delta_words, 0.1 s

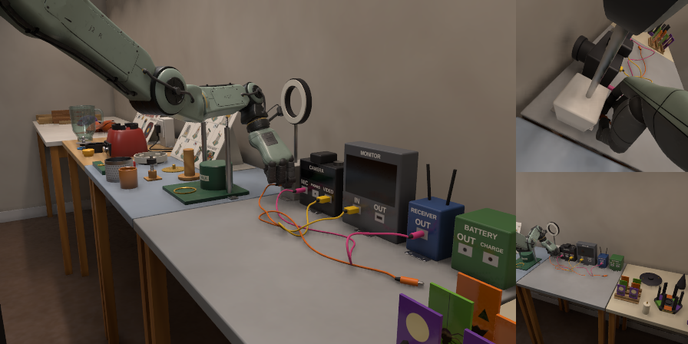R 59 307 1175, 7 97 23, 46 18 -87, 0, tips 18 44 128, 24 70 132, 8 54 76, -14 52 67. Base. Camera 346, 0 22 98, 100 2 0

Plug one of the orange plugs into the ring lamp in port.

R down 1 away 1 tipaway 0t500498499i500501499m500500500r500500500 B500500500
